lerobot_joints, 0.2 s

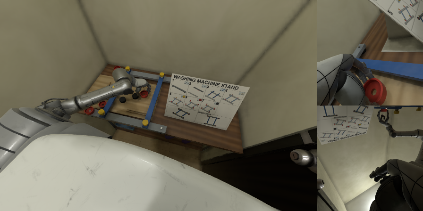R joints -59 13 -19 94 -10 101 -120, 80 -290 192, 44 -35 82, 52 85 9, 104, tips 9 -10 133, 25 112 135, 7 113 135, -11 113 131. L joints 8 53 -29 117 43 -55 11, 536 313 81, 0 0 -100, -85 53 0, 50, tips 13 -17 134, 26 -83 135, 6 -83 135, -11 -44 62. Torso joints 854. Base. Camera 115 28 718, 49 20 -85, 38 -93 0
{"right_j1.pos": -58.5, "right_j2.pos": 12.6, "right_j3.pos": -18.5, "right_j4.pos": 93.8, "right_j5.pos": -10.3, "right_j6.pos": 100.6, "right_j7.pos": -120.2, "right_grip.pos": 100, "right_thumb_x.pos": 8.7, "right_thumb_y.pos": -10.1, "right_thumb_z.pos": 133.0, "right_index_x.pos": 24.9, "right_index_y.pos": 112.4, "right_index_z.pos": 134.9, "right_middle_x.pos": 6.5, "right_middle_y.pos": 112.8, "right_middle_z.pos": 135.3, "right_ring_x.pos": -11.4, "right_ring_y.pos": 113.2, "right_ring_z.pos": 131.3, "left_j1.pos": 8.4, "left_j2.pos": 53.4, "left_j3.pos": -29.4, "left_j4.pos": 117.4, "left_j5.pos": 43.0, "left_j6.pos": -55.3, "left_j7.pos": 11.3, "left_grip.pos": 48, "left_thumb_x.pos": 13.1, "left_thumb_y.pos": -17.0, "left_thumb_z.pos": 133.9, "left_index_x.pos": 25.8, "left_index_y.pos": -82.9, "left_index_z.pos": 135.5, "left_middle_x.pos": 6.3, "left_middle_y.pos": -82.8, "left_middle_z.pos": 135.4, "left_ring_x.pos": -10.6, "left_ring_y.pos": -44.4, "left_ring_z.pos": 61.9, "t1.pos": 854.1, "forward.pos": 0.0, "left.pos": 0.0, "turn_left.pos": 0.0}

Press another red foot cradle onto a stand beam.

{"right_j1.pos": -58.5, "right_j2.pos": 12.6, "right_j3.pos": -18.5, "right_j4.pos": 93.8, "right_j5.pos": -10.3, "right_j6.pos": 100.6, "right_j7.pos": -120.2, "right_grip.pos": 100, "right_thumb_x.pos": 8.8, "right_thumb_y.pos": -9.9, "right_thumb_z.pos": 133.1, "right_index_x.pos": 24.9, "right_index_y.pos": 112.2, "right_index_z.pos": 134.9, "right_middle_x.pos": 6.5, "right_middle_y.pos": 112.7, "right_middle_z.pos": 135.4, "right_ring_x.pos": -11.4, "right_ring_y.pos": 113.0, "right_ring_z.pos": 131.4, "left_j1.pos": 19.5, "left_j2.pos": 50.2, "left_j3.pos": -33.8, "left_j4.pos": 109.0, "left_j5.pos": 49.3, "left_j6.pos": -56.3, "left_j7.pos": 5.4, "left_grip.pos": 33, "left_thumb_x.pos": 14.1, "left_thumb_y.pos": -40.4, "left_thumb_z.pos": 130.1, "left_index_x.pos": 23.9, "left_index_y.pos": -70.2, "left_index_z.pos": 133.6, "left_middle_x.pos": 7.1, "left_middle_y.pos": -69.9, "left_middle_z.pos": 132.5, "left_ring_x.pos": -10.6, "left_ring_y.pos": -45.3, "left_ring_z.pos": 60.6, "t1.pos": 854.1, "forward.pos": 0.0, "left.pos": 0.0, "turn_left.pos": 0.0}
